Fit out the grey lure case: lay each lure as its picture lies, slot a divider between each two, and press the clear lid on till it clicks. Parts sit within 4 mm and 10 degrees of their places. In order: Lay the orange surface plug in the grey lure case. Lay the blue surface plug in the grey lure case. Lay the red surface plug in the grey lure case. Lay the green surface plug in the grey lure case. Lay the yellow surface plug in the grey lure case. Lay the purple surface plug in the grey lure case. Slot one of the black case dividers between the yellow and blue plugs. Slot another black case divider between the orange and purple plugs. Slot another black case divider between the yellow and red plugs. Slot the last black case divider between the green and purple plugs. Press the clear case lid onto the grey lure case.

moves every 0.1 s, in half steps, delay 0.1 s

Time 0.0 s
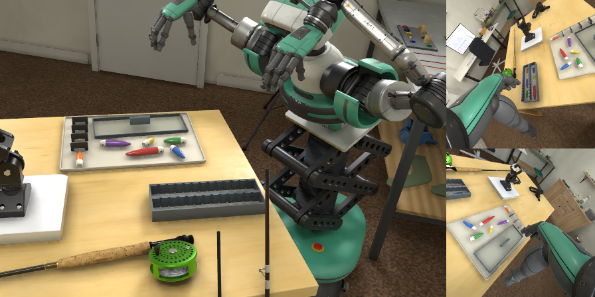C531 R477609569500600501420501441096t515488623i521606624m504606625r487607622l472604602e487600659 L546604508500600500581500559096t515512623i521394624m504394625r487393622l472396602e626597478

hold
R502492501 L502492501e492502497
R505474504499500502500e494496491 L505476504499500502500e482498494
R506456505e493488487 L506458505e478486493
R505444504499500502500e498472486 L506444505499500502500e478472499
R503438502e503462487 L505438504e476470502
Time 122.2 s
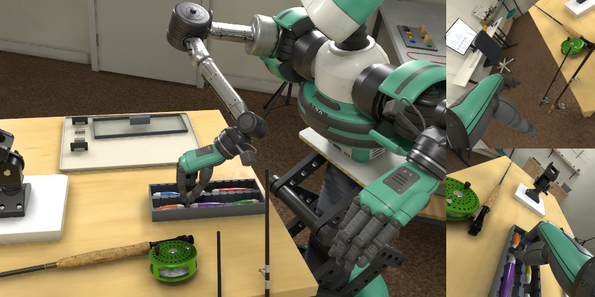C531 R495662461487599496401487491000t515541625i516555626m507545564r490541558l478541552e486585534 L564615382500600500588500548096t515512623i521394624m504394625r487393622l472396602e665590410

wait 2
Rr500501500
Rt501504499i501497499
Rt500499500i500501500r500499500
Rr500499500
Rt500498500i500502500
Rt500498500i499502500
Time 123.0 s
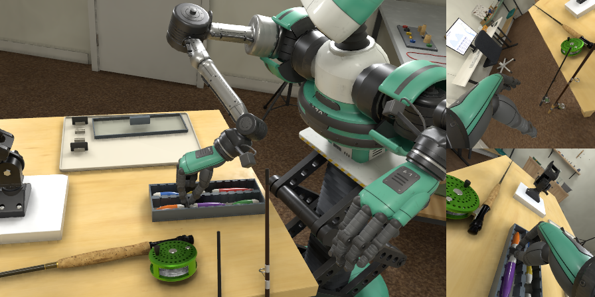C531 R495663462487599496401487491000t515539625i516556626m507545564r490541558l478541552e486586534 L564615382500600500588500548096t515512623i521394624m504394625r487393622l472396602e665590410

Rt500497500i499503500
Rt500493500i499505500m500498503r500500503l500499502
Rm500500504r500500504l501497503
Rm500499507l500498505
Rr500500502
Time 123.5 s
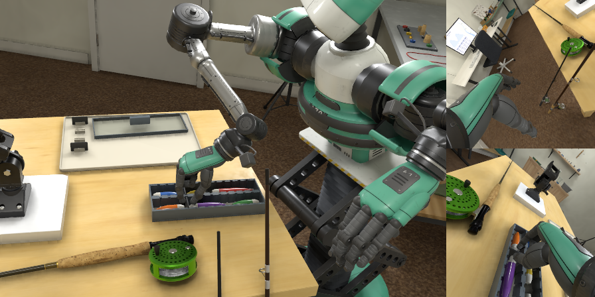C531 R495663462487599496401487491005t515533625i515561626m507544567r490541561l479539555e486586534 L564615382500600500588500548096t515512623i521394624m504394625r487393622l472396602e665590410

Rm500501503r500500502l500501503
Rm500500502r500500502l501500502
Rm500500502r500500502l501500502
Rr500500502
R502490500m500500502r500500502
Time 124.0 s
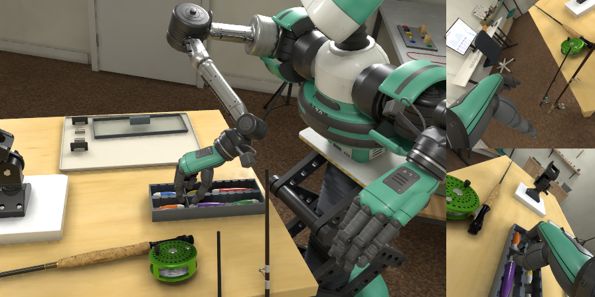C531 R495663462487599496401487491006t515532625i515562626m507544573r490541564l479539559e486586534 L564615382500600500588500548096t515512623i521394624m504394625r487393622l472396602e665590410

R502476500t500500499
R500466500r500499501
R500462500
R500472500
R500486500e502486502
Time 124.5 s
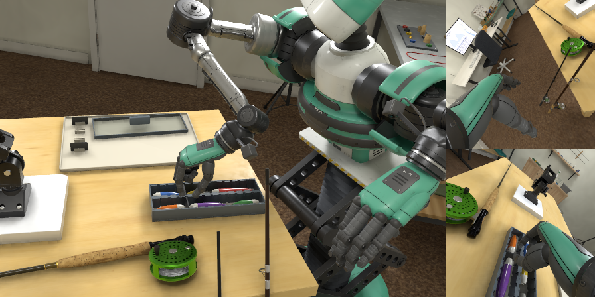C531 R495656462487599496401487491006t515532624i515562626m507544574r490540566l479539559e486582536 L564615382500600500588500548096t515512623i521394624m504394625r487393622l472396602e665590410

hold
hold
R498500502500502500500
R490496508500506500500t500497500i500502499
R477492517500514498500
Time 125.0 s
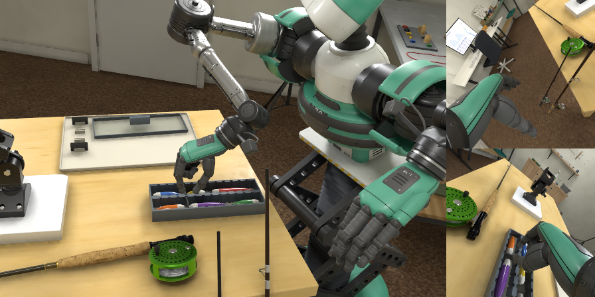C531 R494655462487599496401487492006t515532624i515562626m507544574r490540566l479539559e486581536 L564615382500600500588500548096t515512623i521394624m504394625r487393622l472396602e665590410

R457486533500526498500i500502500
R437482546500538498500
R422480558500546500500
R416482563500550500500
R412488565500552498500
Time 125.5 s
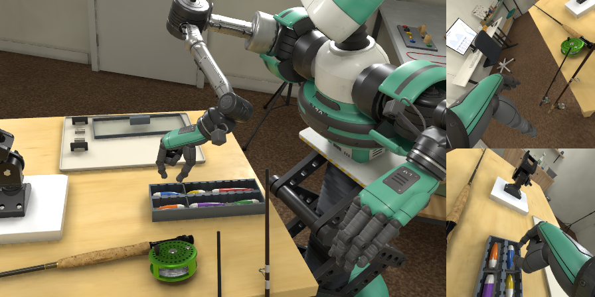C531 R480651472488599499403488521010t515529624i515564626m507544574r490540566l479539559e484581545 L564615382500600500588500548096t515512623i521394624m504394625r487393622l472396602e665590410

R412494565502552498500
R412498565502552498500
R412500565500552498500
R410498565500552500500
R412500565500554500500e500500506
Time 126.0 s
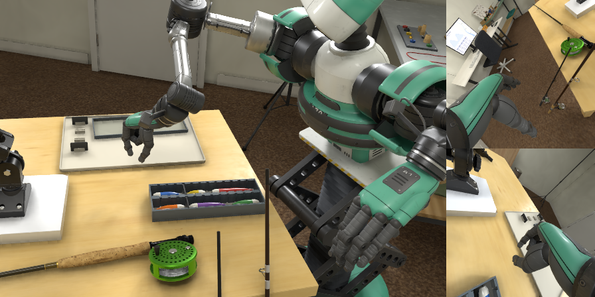C531 R456650488491600505423490563010t515529624i515564626m507544574r490540566l479539559e483583553 L564615382500600500588500548096t515512623i521394624m504394625r487393622l472396602e665590410

R412502565500552500500e502488496
R412502565500552500500
R412506565500552500500
R414514565500552498500
R418520561498548500500
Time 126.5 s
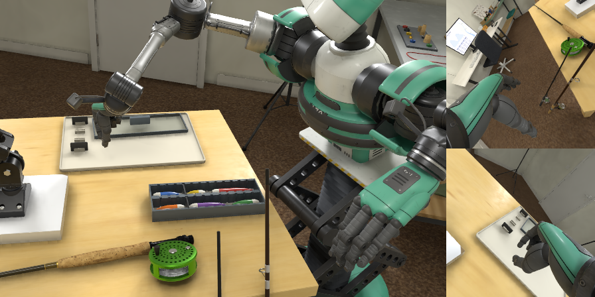C531 R433652505495600508460491591010t515529624i515564626m507544574r490540566l479539559e483585550 L564615382500600500588500548096t515512623i521394624m504394625r487393622l472396602e665590410

R426520554498542502500
R447516540500530502500
R467510525500520500500
R484506509
hold
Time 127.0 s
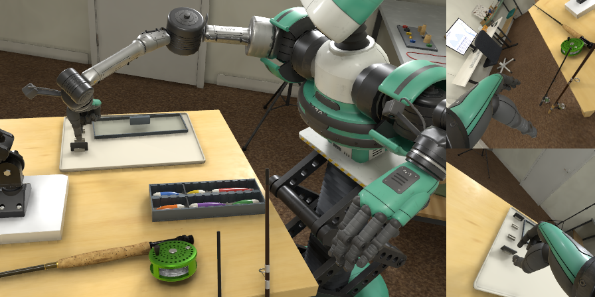C531 R419656515499600508488492599010t515529624i515564626m507544574r490540566l479539559e483592542 L564615382500600500588500548096t515512623i521394624m504394625r487393622l472396602e665590410

R500500500
R502498500500500502500
hold
R500498500
R500500502
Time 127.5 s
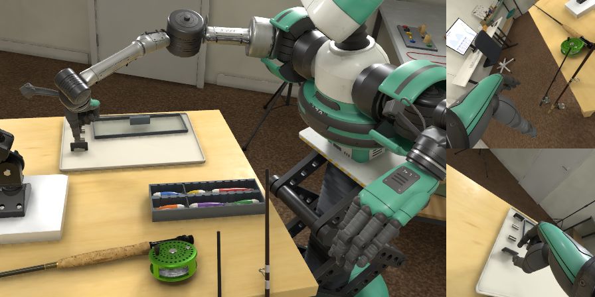C531 R419656515498600508488492599010t515529624i515564626m507544574r490540566l479539559e483592543 L564615382500600500588500548096t515512623i521394624m504394625r487393622l472396602e665590410

R498506506
R498514510
R498526512
R498534512
R500532508
